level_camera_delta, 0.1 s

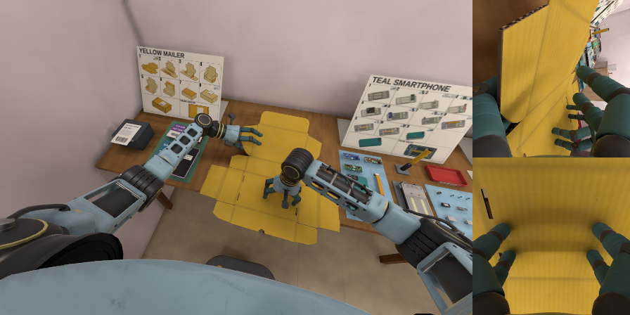R 168 615 252, 0 100 0, -97 0 24, 90, tips 19 -53 131, 19 53 131, -19 53 131, -19 -54 131. L 77 548 457, 91 41 -1, 39 -86 -33, 54, tips 19 35 131, 19 -35 131, -19 -39 131, -19 35 131. Base. Head 12 55. Camera 628, 0 82 57, 100 0 0

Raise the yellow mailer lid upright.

R501506500500500500500t501501501i500500500m500501500r500501500 L499484489510510500501t500500500i500499500m500506500r500500500 B500500500
